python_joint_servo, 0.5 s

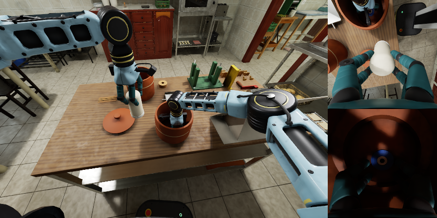R joints 88 10 -116 71 94 -67 54, 512 -48 28, 1 -6 -100, 99 13 0, 53, tips 19 -34 131, 19 35 131, -19 33 131, -19 -32 130. L joints 125 37 -108 101 117 -90 55, 449 132 315, 0 0 -100, -100 8 0, 32, tips 19 24 131, 19 -24 131, -19 -23 130, -19 23 130. Torso joints 731. Base. Camera 134 5 609, 67 3 -75, 5 -100 0
right.servo_j([1.533, 0.179, -2.017, 1.245, 1.638, -1.178, 0.939])
right.gripper.move(0.053)
right.move_thumb(0.019, -0.034, 0.131)
right.move_index(0.019, 0.035, 0.131)
right.move_middle(-0.019, 0.033, 0.131)
right.move_ring(-0.019, -0.032, 0.130)
left.servo_j([2.176, 0.648, -1.878, 1.758, 2.050, -1.562, 0.958])
left.gripper.move(0.032)
left.move_thumb(0.019, 0.024, 0.131)
left.move_index(0.019, -0.024, 0.131)
left.move_middle(-0.019, -0.023, 0.130)
left.move_ring(-0.019, 0.023, 0.130)
torso.move(0.731)
base.move(0.000, 0.000, 0.000)

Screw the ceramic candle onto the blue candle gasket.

right.servo_j([1.586, 0.209, -1.991, 1.303, 1.656, -1.221, 0.953])
right.move_thumb(0.019, -0.035, 0.131)
right.move_index(0.019, 0.036, 0.131)
right.move_middle(-0.019, 0.034, 0.131)
right.move_ring(-0.019, -0.034, 0.131)
left.servo_j([2.177, 0.648, -1.877, 1.759, 2.051, -1.563, 0.959])
left.gripper.move(0.017)
left.move_thumb(0.017, -0.002, 0.121)
left.move_index(0.022, 0.017, 0.108)
left.move_middle(-0.016, 0.017, 0.107)
left.move_ring(-0.016, -0.015, 0.109)
